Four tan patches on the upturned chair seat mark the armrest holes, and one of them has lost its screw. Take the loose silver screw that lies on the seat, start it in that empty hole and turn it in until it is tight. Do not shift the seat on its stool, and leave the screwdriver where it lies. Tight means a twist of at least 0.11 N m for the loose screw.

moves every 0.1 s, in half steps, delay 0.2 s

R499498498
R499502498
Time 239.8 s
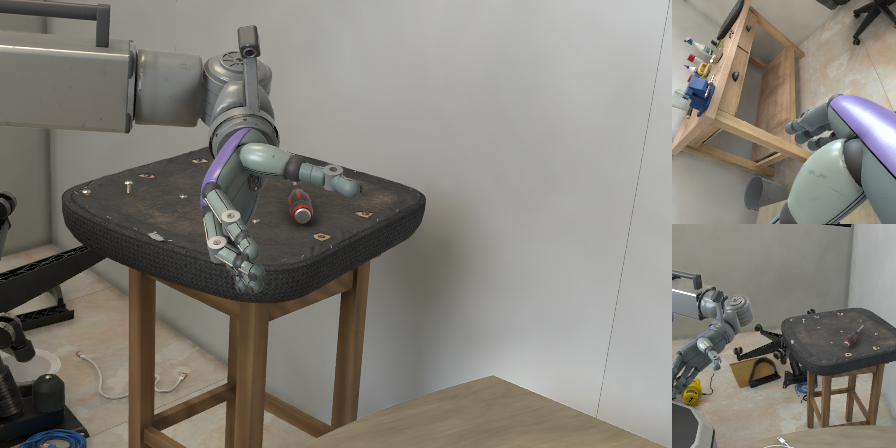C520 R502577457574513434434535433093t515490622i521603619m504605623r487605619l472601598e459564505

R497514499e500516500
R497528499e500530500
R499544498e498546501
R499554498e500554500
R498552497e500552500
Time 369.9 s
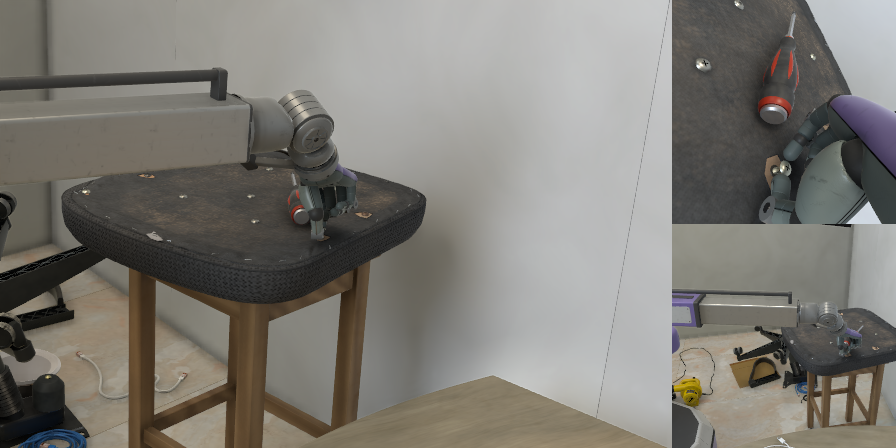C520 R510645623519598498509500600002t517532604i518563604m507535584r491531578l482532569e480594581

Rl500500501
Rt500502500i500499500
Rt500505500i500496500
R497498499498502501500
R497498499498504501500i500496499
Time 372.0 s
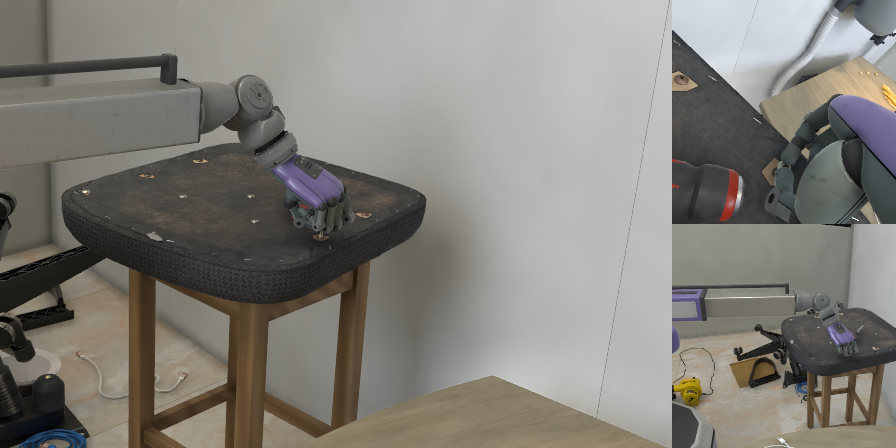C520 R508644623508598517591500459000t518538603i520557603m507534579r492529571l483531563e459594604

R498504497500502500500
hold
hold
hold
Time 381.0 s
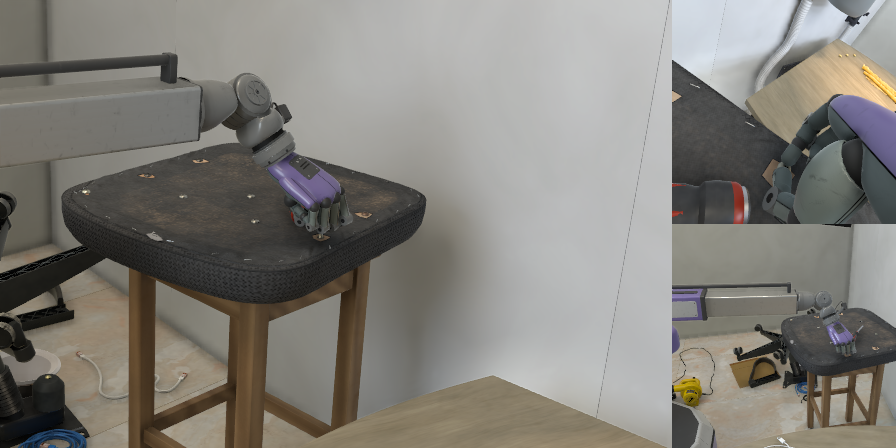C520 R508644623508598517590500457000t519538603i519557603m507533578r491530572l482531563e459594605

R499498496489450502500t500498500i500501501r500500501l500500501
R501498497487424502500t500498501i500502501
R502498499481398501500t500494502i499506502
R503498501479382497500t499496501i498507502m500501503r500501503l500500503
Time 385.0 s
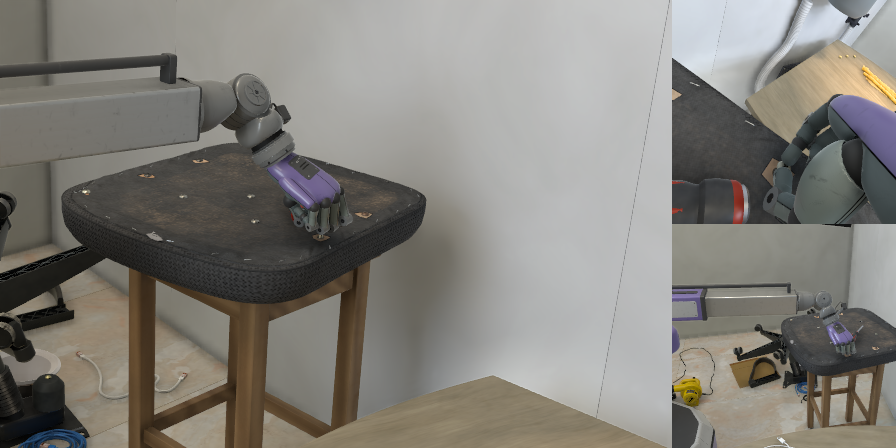C520 R508644623508598517590500457000t519538603i519557603m507534579r492530573l483531564e459595605

R501498497491450504500t500495501i499507502r499501503l500501505
R502498499485422503500t500498500r499501502
R503496498481398501500i500501500
R503496501479382497500
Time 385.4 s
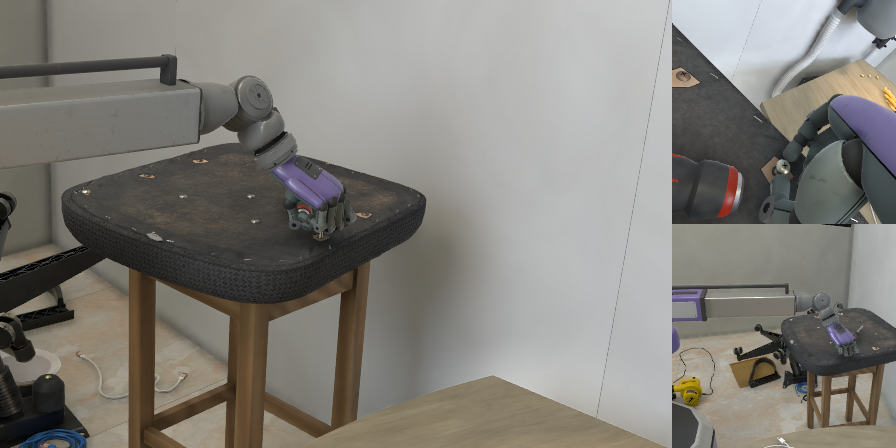C520 R508645623502599512599500487003t518532605i518564605m507536586r491531578l482532570e461594599

R503496501477376491500
R503496501479374487500
R503496501483374482500
R503498501488376482500
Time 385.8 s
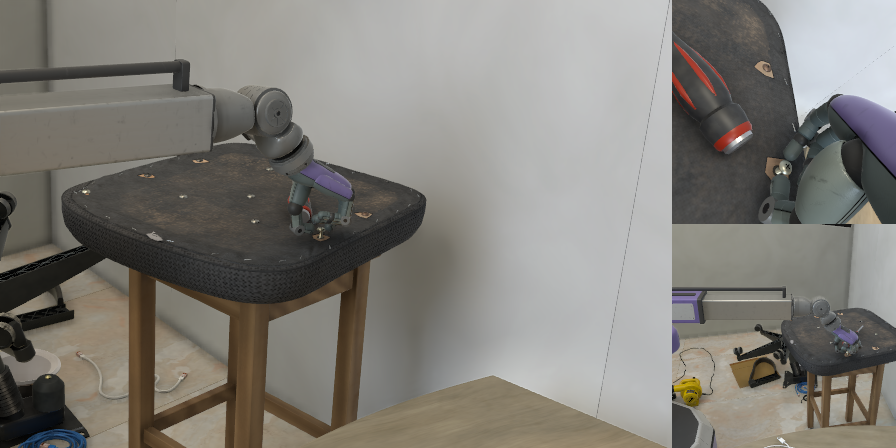C520 R508645622502600497578500563003t518532604i518564605m507536586r491531579l482532570e468593588

R501500502493392483500
R501500502497416485500
R498500501499450491500
R499500498501478497500
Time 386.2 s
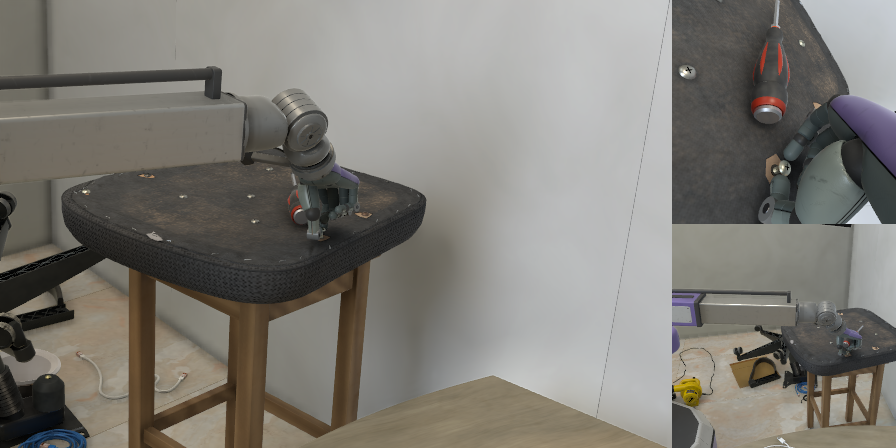C520 R509645623517598497517500599003t518532604i518564605m507536586r491531579l482532570e479593582

hold
hold
hold
R497496499500502500500t500504500i500497500
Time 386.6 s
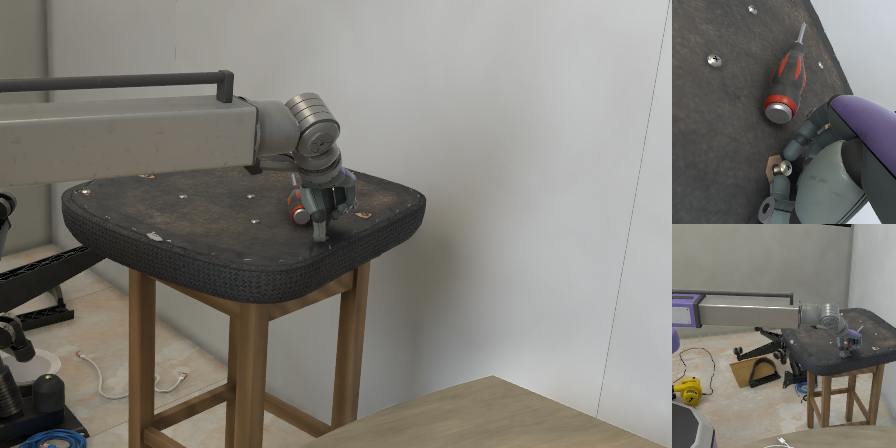C520 R509645623519598499507500600003t518532604i518564605m507536586r491531579l482532570e481594581

Rt500505500i501495500
R499498498500504500500i501495499
R499498498501506502500t500503500i501495499
R499498498501510502500t500499499i500498499r500500499
R499498498499516503500t501503497i501495497m500499497r500499496l501500498
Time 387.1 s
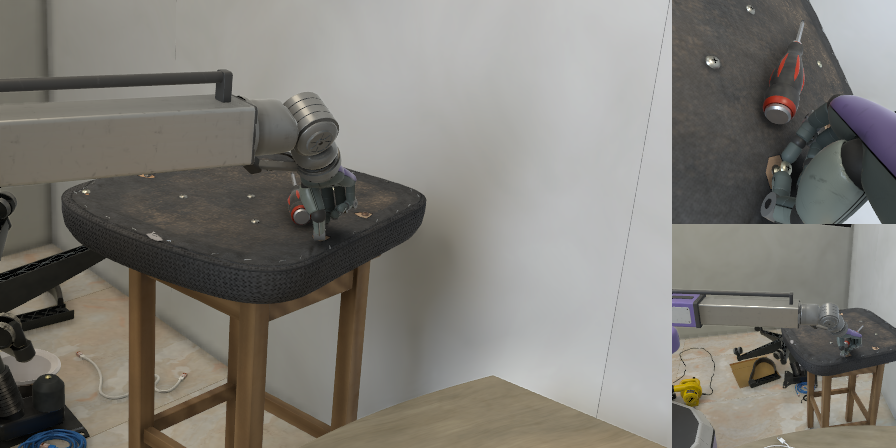C520 R509645623518598498510500600000t518536605i519560605m507536586r491531579l482532570e480594581

R501498497501528504500t501507495i501491494m500498496l501499496
R501498497503546508500m500498496r501499496l502499496
R499498496507576514500t501508496i502490495m500498496r500499496l502500496
R498502494509606518500t500504499i501496499m500498496r500499496l502500496
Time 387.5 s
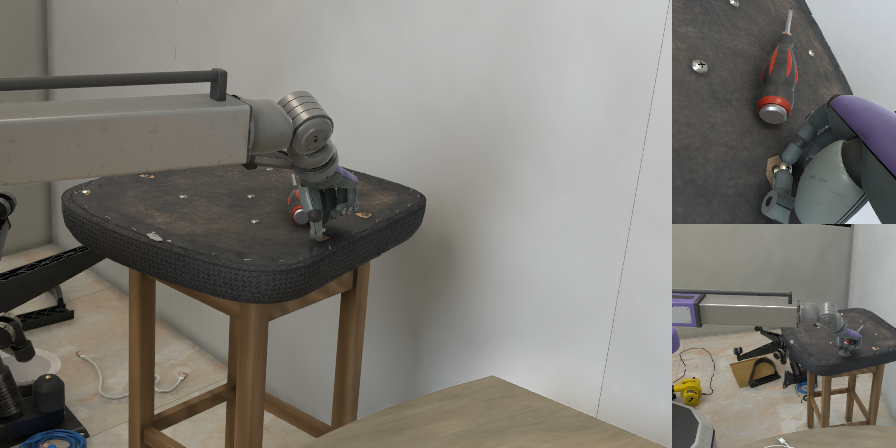C520 R509645623513599495534500594000t518538602i519557602m507534582r492530575l483531566e477593582

R497502495514620517500t500501501i500498501m500499496r500499496
R497504495519626514500i500498500r500499496l500500498
R497504495523626509500m500501498r500500497l499500500
R494506494523628506500
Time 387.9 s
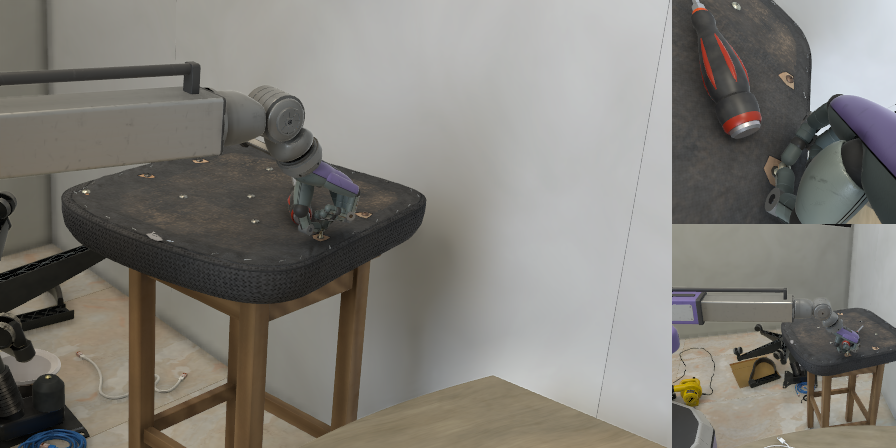C520 R508645623499600502591500541000t517539603i520557603m507533578r492529571l483531562e467593589

R495506496524626501500t501500500m500501501l500500502
R495506496522620497500
R495504496514580496500
R498504497505536497500
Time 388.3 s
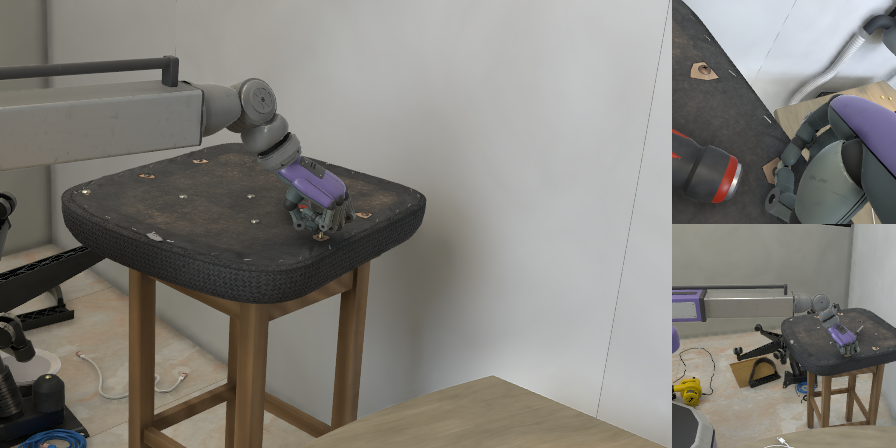C520 R508645623505599516595500470000t518538603i520557603m507534578r492529570l482531563e460594602

hold
R499504498
hold
R499502498i500499500r500501500
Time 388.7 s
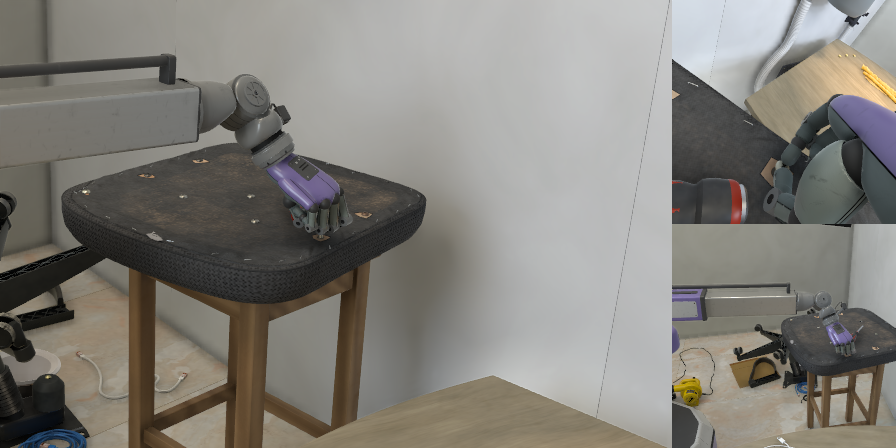C520 R508645623509598517590499456000t518538603i520557603m507534579r492530571l482531563e459595605

R499500498498496501500t499500500i501500500r500500499l500500499
R499498498498490501500t500499500i500501500r500500499l500500499
R499498498497482502500r500499500l500500499
R500498500492462503500t500498500i499501500l500500501
R502498499488436503500t500498500i499502501
R502498499484410501500t500495500i499505501
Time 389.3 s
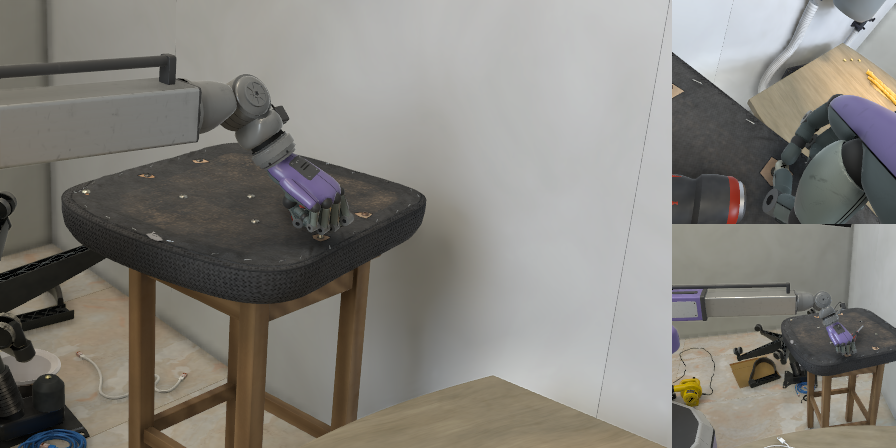C520 R508645623507598516593500464000t518537603i520558603m507534579r492529571l482531562e459594602

R503498498480390499500t500497500i499505502
R503498501478378496500t500498500i500505502
R503496501479374490500i500502501
R503496501481374486500m500501503r500501502l500501502
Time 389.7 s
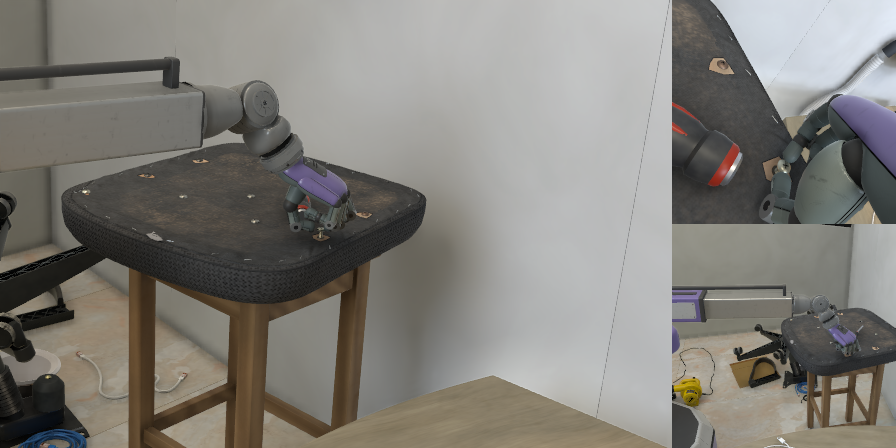C520 R508645622499600503594500535001t518533603i519563604m507534579r492529571l482531563e465593591

R501496502485374481500m500502506r500501503l500501506
R501498502489384481500t499499501m499502506r499502504
R500500500496402483500m499501505r500501503
R500502500499432488500r500501503l500501502
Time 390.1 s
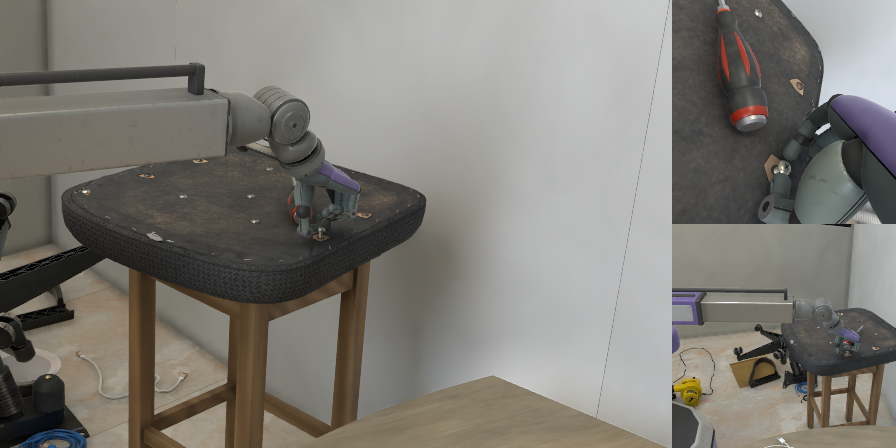C520 R509644623513599494537500593002t518532603i519564605m507536584r492530574l482531567e475593583

R500500500501466494500i499500500l500501502
hold
R497498499l501500502
hold
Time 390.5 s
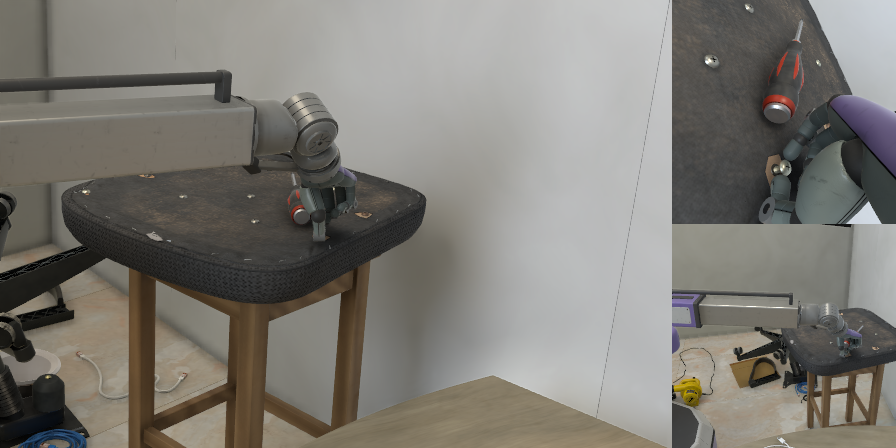C520 R510645623519598499508500600003t517532604i518564604m506536586r492531577l482532569e481594581

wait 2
Rt500504500i500497500
R499498498498502501500t500505500i501496500
R499498498498504501500i501495499
R499498498500506500500t500503500i501495499
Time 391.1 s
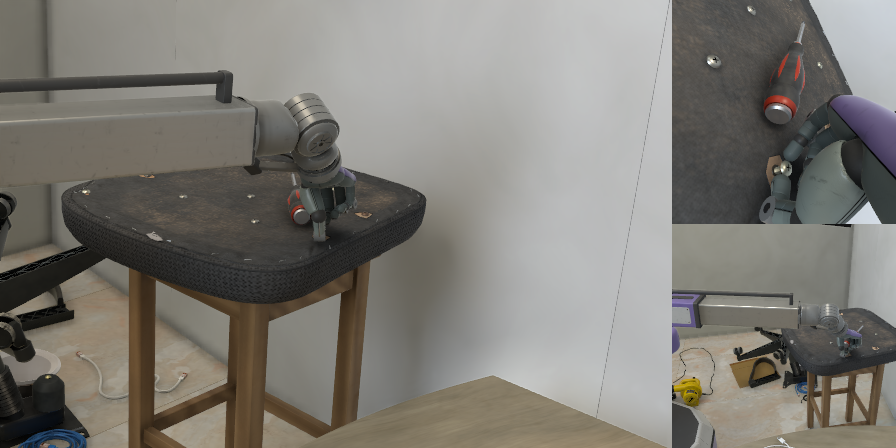C520 R509645623519598499508500600000t517534604i518562605m506536586r492531578l482532570e481594581

R499498498501508502500t500499499i500498499
R499498498502514503500t501503497i501495497m500499497r500499497l501500498
R499498498502528506500t501507495i501492495m501498496r500499496l501499496
R499498498503546508500m501498496r500499496l502499496
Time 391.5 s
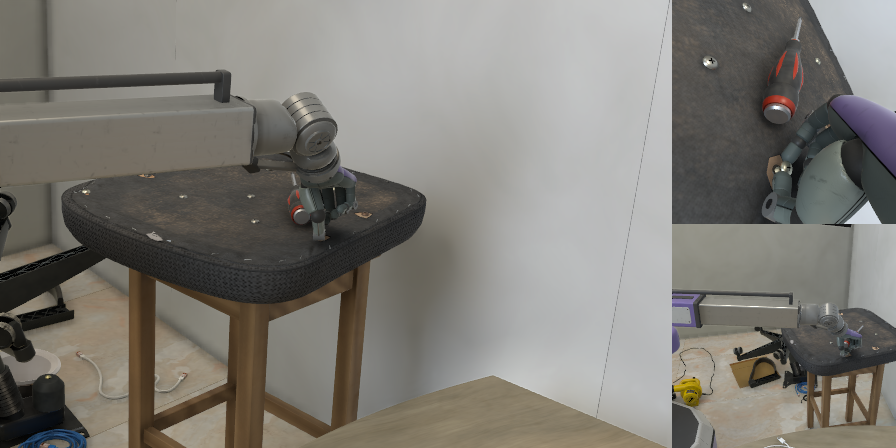C520 R509645623517599498514500599000t517535604i519560604m506535586r492531578l482532570e480594581

R499498496504578514500t501509496i502491495m500498496r500499496l502499496
R498502494509606518500t501506499i501495499m500498496r500499496l502500496
R498502494514622517500t500502501i500497500m500499496r500499496l501500497
R498502494519626514500t501501500r500499496l500500498
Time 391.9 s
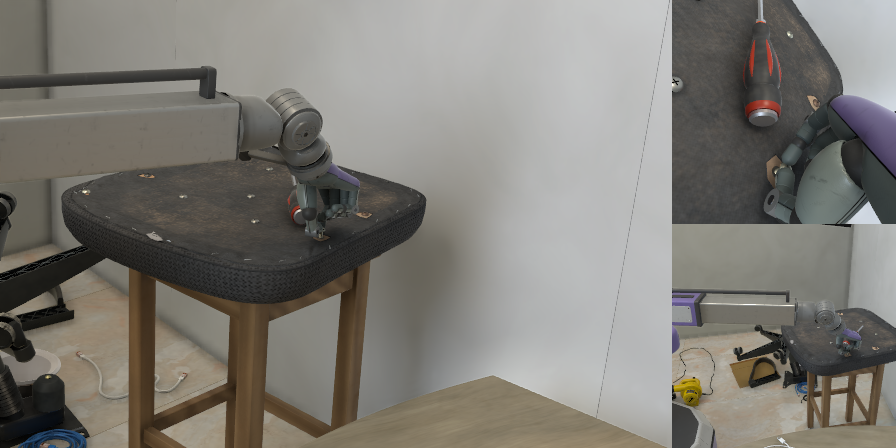C520 R509645623504600496566500575000t517539602i520557602m507533580r492530573l484531564e472593585

R497504495521628510500i500497499m500501498
R496504493523626506500m500501500r499500498l500501501
R494504494524628501500
R495504496523620494500
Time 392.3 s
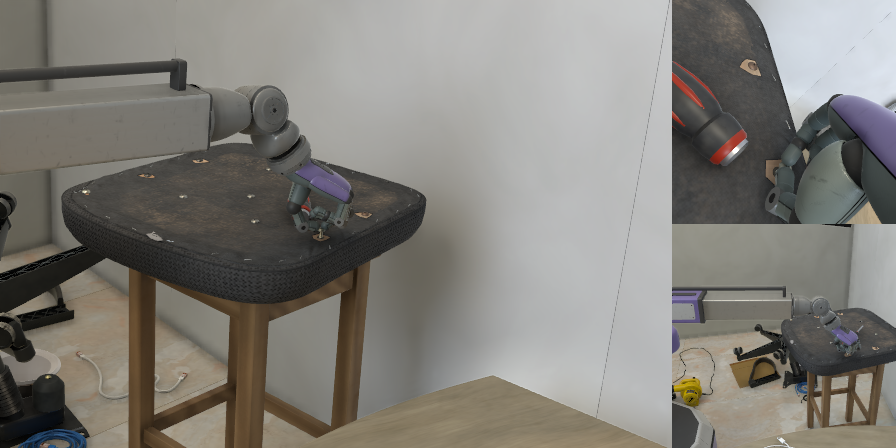C520 R508645623499600509599500511000t518539602i519557602m507533577r492529570l483531562e463594595

R497504495514580496500
R498504497505536497500
hold
hold
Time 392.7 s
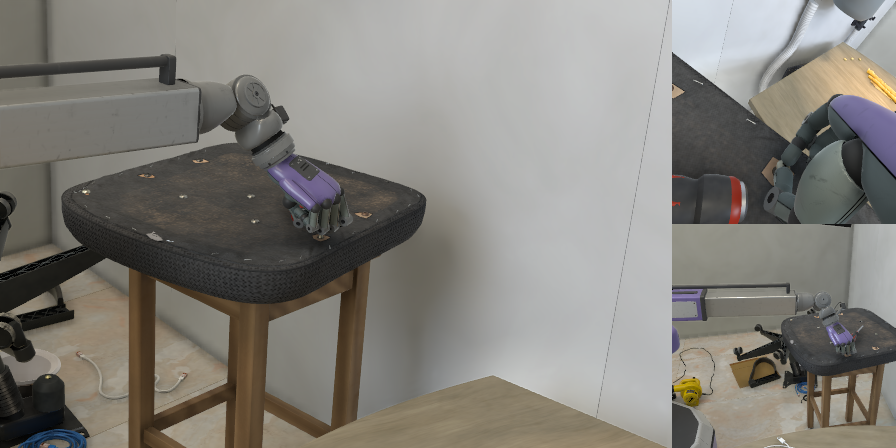C520 R508645623509598518590500456000t519538603i519557603m507533578r491529571l483531563e459595605

Rm500500501r500501500l501500502
R501502497499498503500i500499500r500501500l500500501
R501500497499496503500t500500501i500500501m500500499r500500499l500500499
R501498497498490501500t500499500i500501500m500500499r500499499l500500499
R501498497496482501500
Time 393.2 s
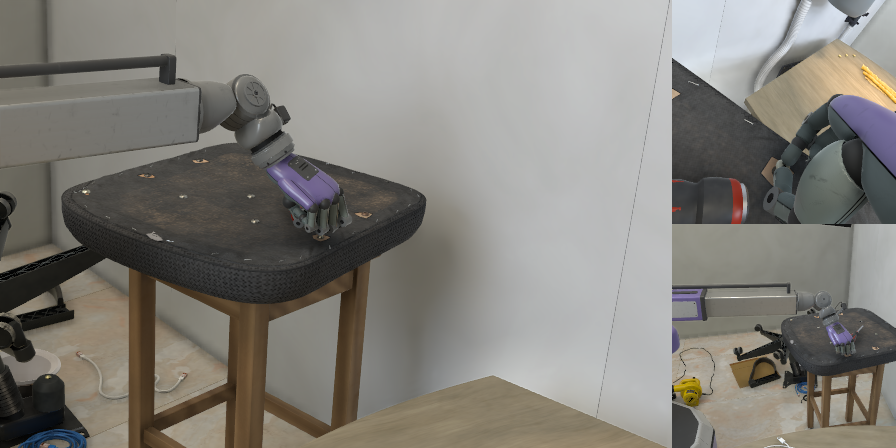C520 R508645623508598517590500456000t519538603i519557603m507533578r492530571l482531563e459595605

R502498499492462503500t500498500i500502500
R502498499488436503500t500498500
R502498499484410501500t500494501i499506502m500500501l500500501
R502496499480390499500t499496501i498507502m500501503r500501503l500500504
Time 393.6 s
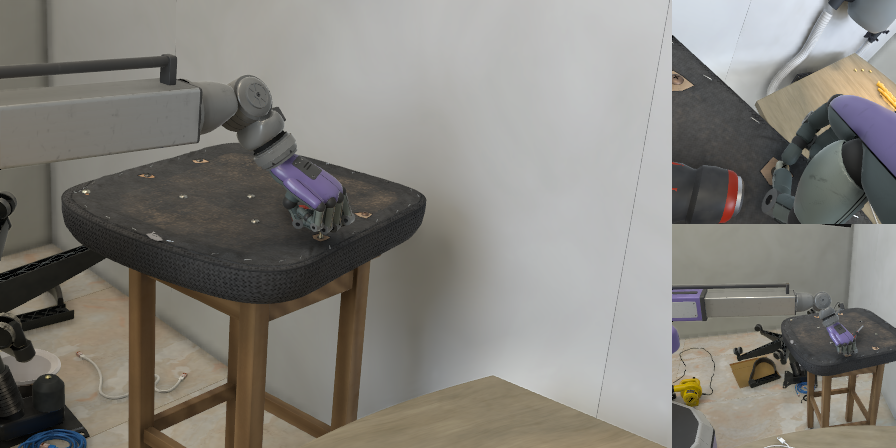C520 R508645623503599513598500479000t519536603i519558603m507533578r492529571l482531562e460594600

R503496501478378496500i498506502m500502507l500500505
R503496501479374490500i499502501m499502507r500501503l500500505
R503496501481372486500i500499500r500501503l500501504
R501496502485372481500m500501503r500501503
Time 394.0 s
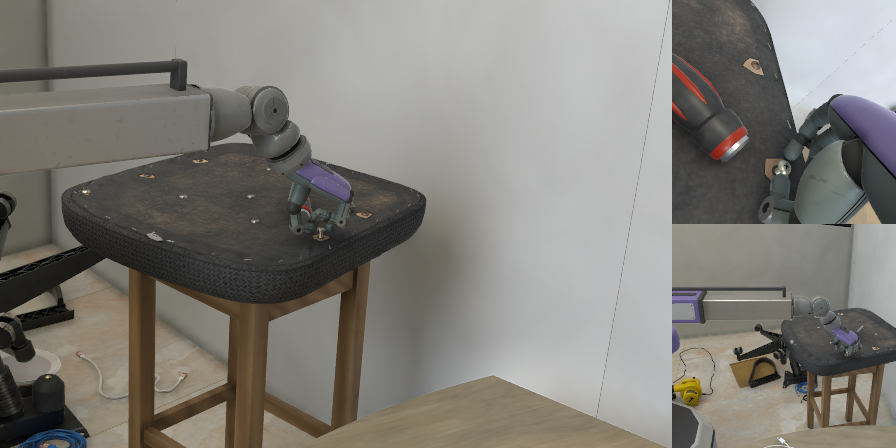C520 R508645622500600499584500554003t518532604i518565605m507535584r492530574l482531566e467593589

R501498502489382481500l500501502
R500502500496402483500m500501501l500501502
R498502501499432488500r500500501
hold
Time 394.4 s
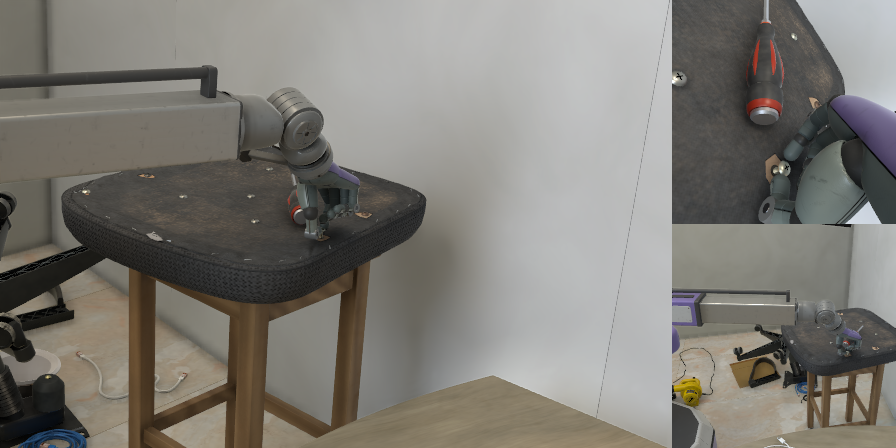C520 R509645623516599496522501598003t518532604i518564605m507536586r492531577l482532569e478593582

hold
R499498498500498500500
hold
hold
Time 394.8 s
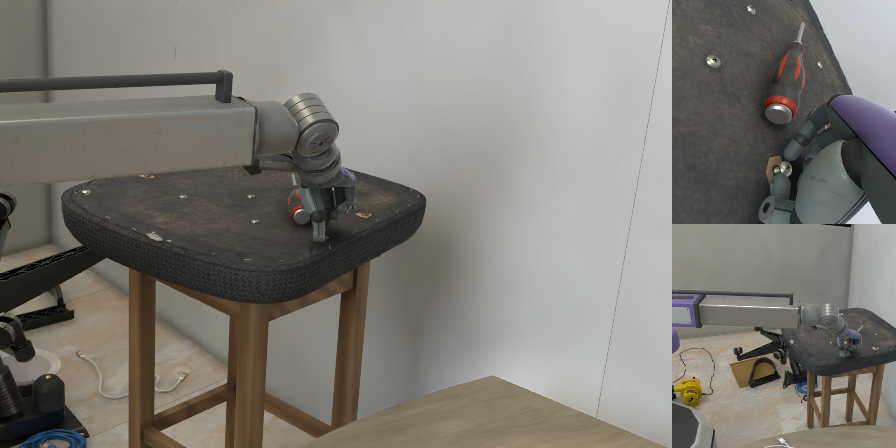C520 R509645623519598499508500600003t518532604i518564605m506536586r492531578l482532570e481594581

R499498498500502500500t500502500i500498500
Rt500505500i501495500
R499498498501504502500i501495499
R499496498501506502500i501495499
R499496498499510503500t500499499i500498499
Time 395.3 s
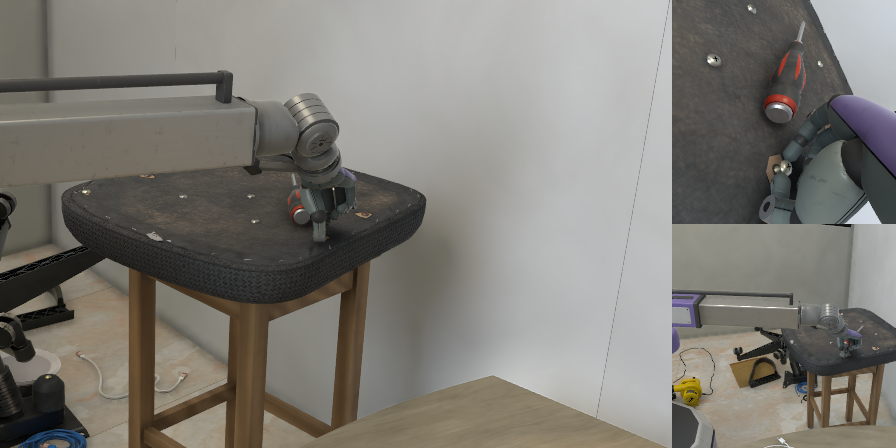C520 R509645623519598498508500600000t518535604i519561605m506536586r492531578l482532570e480594581

R499498498499514503500t501502497i501495497m500499498r500499497l501500499
R499498498501528504500t501506495i502491494m500498496r500499496l502499496
R499498498503546508500t501508495i502491494m500498496r500499496
R498498497507578514500t500508497i501490495m500498496r500499496l502499496
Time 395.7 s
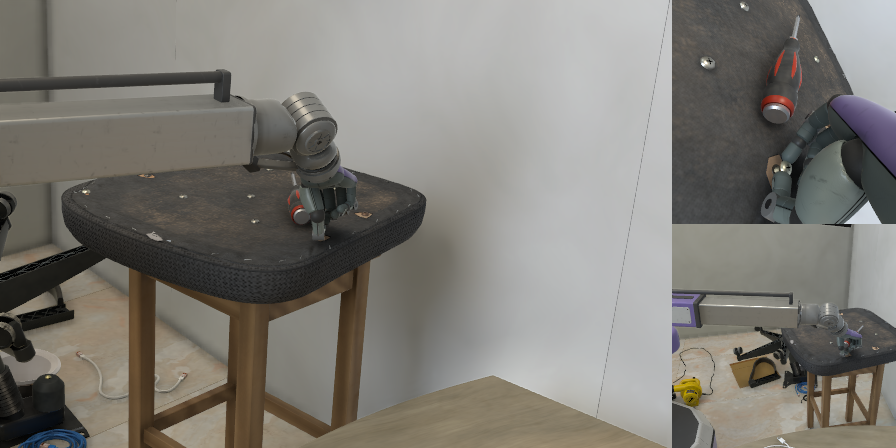C520 R509645623517599497516500599000t518536603i519560604m506536585r492531577l482532569e479594582

R498500494509604518500t500506499i500494498m500498496r500499496l501499496
R498502494514622517500t500502500i500497499m500499496r500499496l501499496
R498504494519626514500i501497499m500499496r500499496l500500498
R497504495523626509500m500500498r500500497
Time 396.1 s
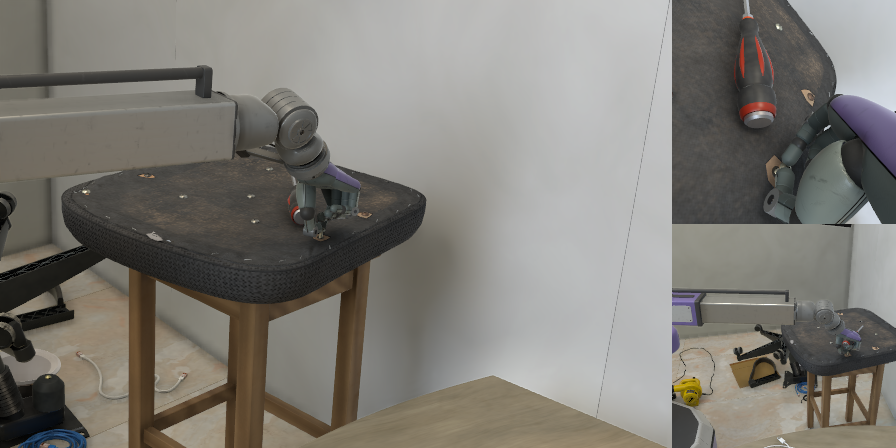C520 R509645623502600497574501568000t517539602i519557602m506533580r492529572l483530563e470593587

R497504495523626506500
R495504496524626501500m500501501r500501499l500501502
R494504499521620496500
R496504498514580496500
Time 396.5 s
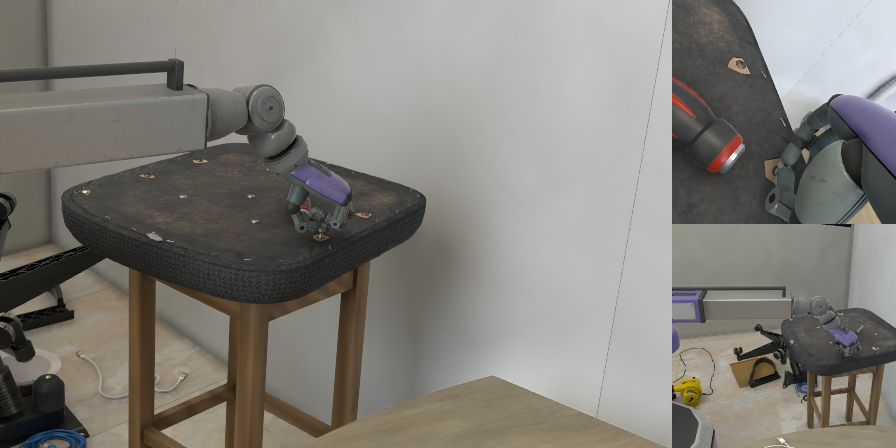C520 R508645623501599513599500490000t517539602i520557602m506533578r492530570l483531562e461594598

R499502498505536497500
hold
R501502497500502500500
hold
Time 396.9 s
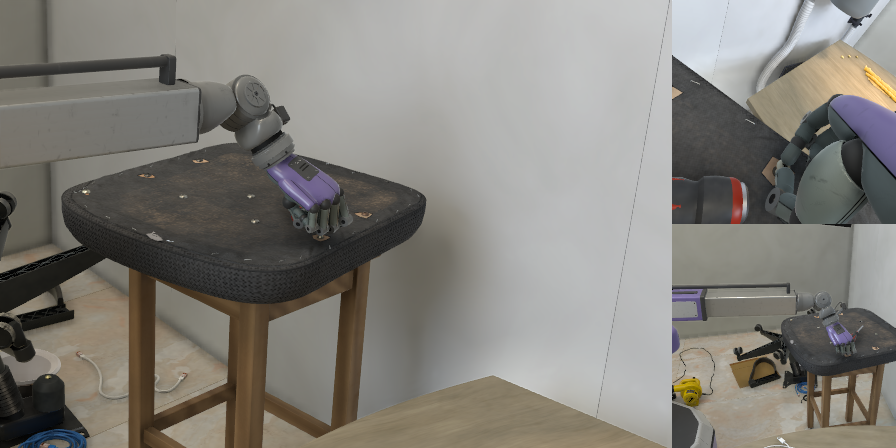C520 R508645623509598517590499456000t517539603i520557603m506534579r492530570l483531563e459595605

hold
R501500497498496501500t501501500i500499500r499500500
R501498497498492501500t501500500i500501500r500499500l500500499
R501498497497486502500t500499500r501500500l500500499
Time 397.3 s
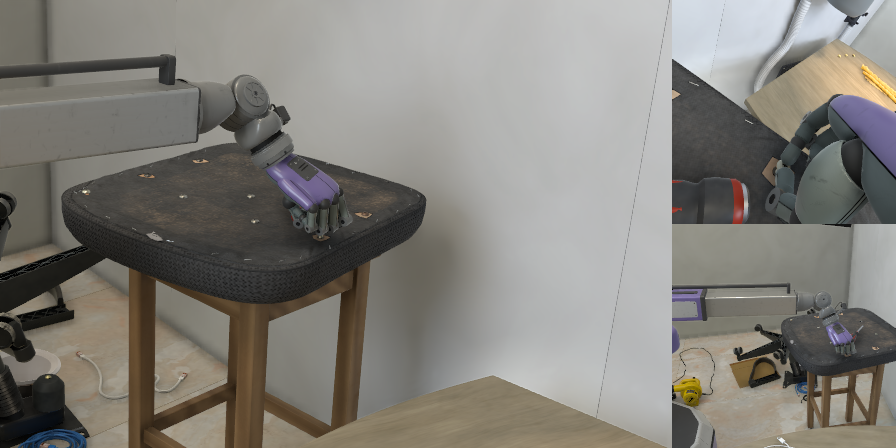C520 R508645623509598517589499455000t517539603i520557603m506534579r492530570l483531563e459595605

R501498497495476503500i500501500r500500499l501500500
R502498499491450504500t500498500i500501500l500500501
R502496499486422504500i500502501
R502496499481398501500t499494500i499505501r500500501
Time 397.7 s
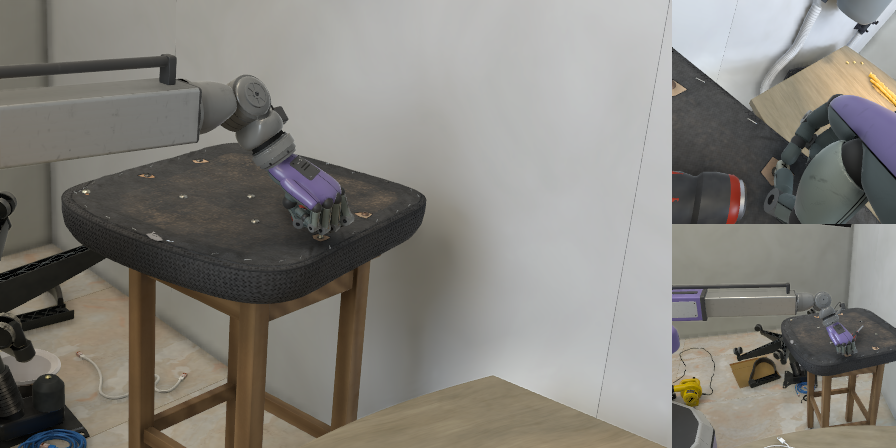C520 R508645623506599515594500467000t518537603i520558602m506534579r492530570l483531562e460594602

R502498499479384497500t500495501i499506502m500501504r500501503l500501502
R503498501477376491500t500497501i499505502m500502506
R503496501479372487500i499502501m500502506r499501503l500501502
R503496501484372484500m500502504r499501504l500501505
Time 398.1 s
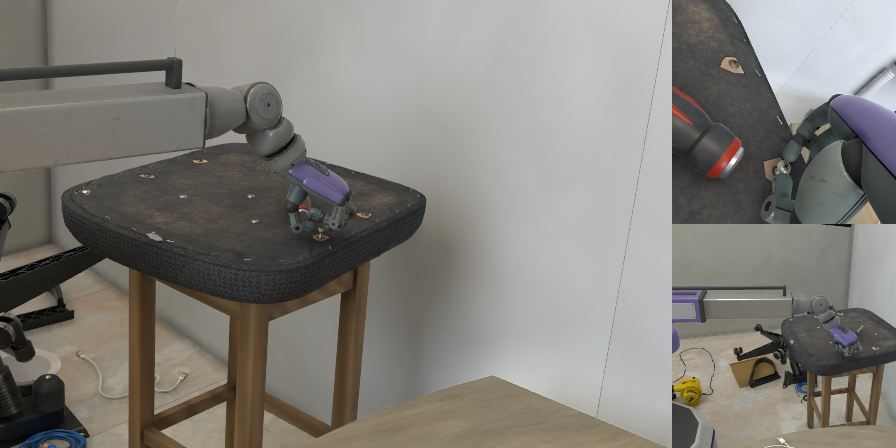C520 R508645622499600502594500535001t517532603i519563604m506534581r492530572l482531564e466593590

R501498502488376482500r499500504
R499500503492392481500r500500502l500501502
R500500500497416485500m500500501r500500501l500500502
R500500500500450493500l500500502
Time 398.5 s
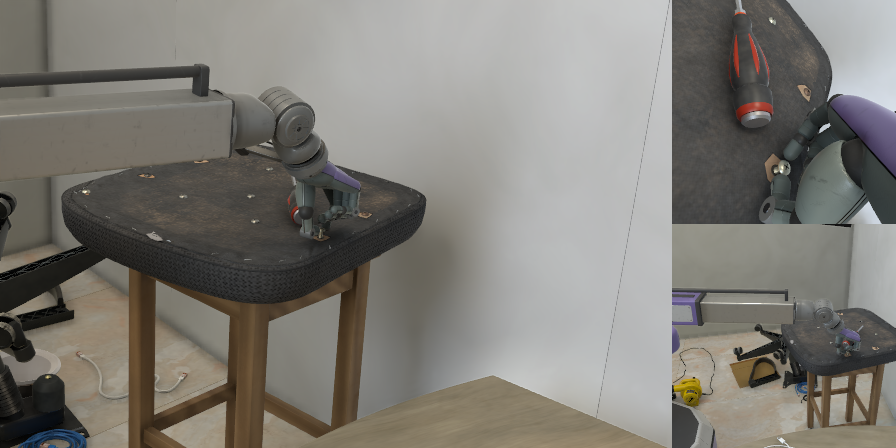C520 R509645623514599495529501596003t517532604i518564605m506536586r491531577l482533568e477593583

hold
hold
R497498499
R497498499500500500500
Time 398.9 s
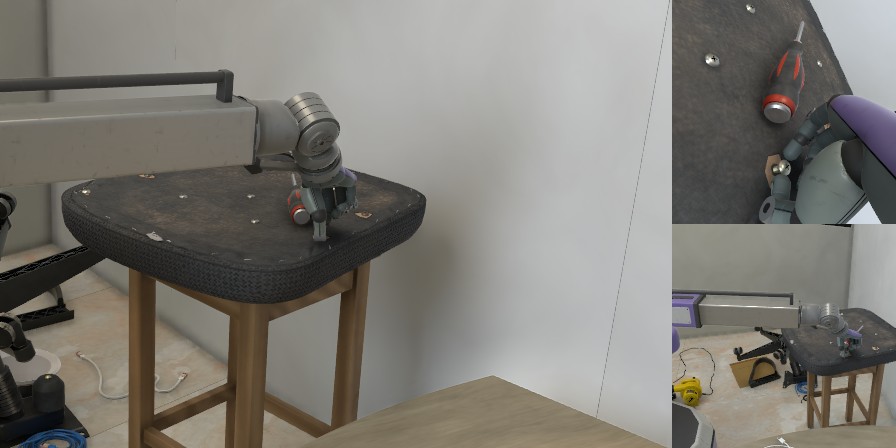C520 R510645623519598498508500600003t517532604i518564605m506536587r491531578l482532570e481594581

Rt500503500i500497500
Rt500505500i500495499
R499498498500502500500
R499498498500504500500i501495499
R499498498501508502500t500499499i500498499
